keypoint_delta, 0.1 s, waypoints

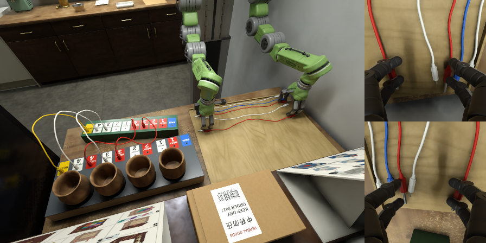R 81 652 587, -3 99 15, 18 15 -97, 76, tips 19 -46 147, 18 46 146, -18 45 147, -18 -47 147. L 526 653 670, -2 99 15, -19 -15 97, 75, tips 18 46 146, 18 -46 147, -18 -45 147, -18 46 147. Base. Camera 1544, -3 75 66, 100 4 0

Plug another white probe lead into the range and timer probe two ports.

R503500481500502499502499489t500499500i500501500m500501500r500499500 L504500480499501501501499492t500500500i500500499m500500500r500500500 B500500500
